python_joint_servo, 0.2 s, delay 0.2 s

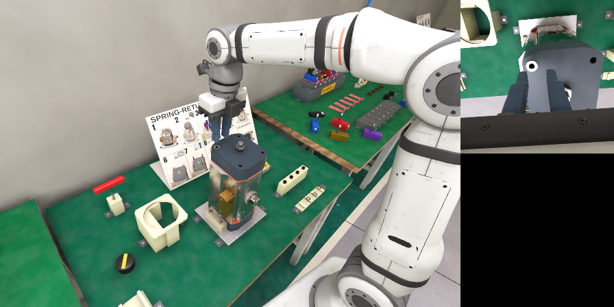R joints -13 6 100 0 74 3, 494 103 1068, 0 0 -100, 18 -98 0, 22. Torso joints 393. Base. Camera 59 390 1451, 61 -46 -65, -54 -84 8
arm.servo_j([-0.231, 0.104, 1.745, 0.000, 1.291, 0.051])
arm.gripper.move(0.022)
torso.move(0.393)
base.move(0.000, 0.000, 0.000)

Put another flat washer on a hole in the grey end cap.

arm.servo_j([-0.052, -0.006, 1.827, 0.000, 1.322, -0.127])
arm.gripper.move(0.026)
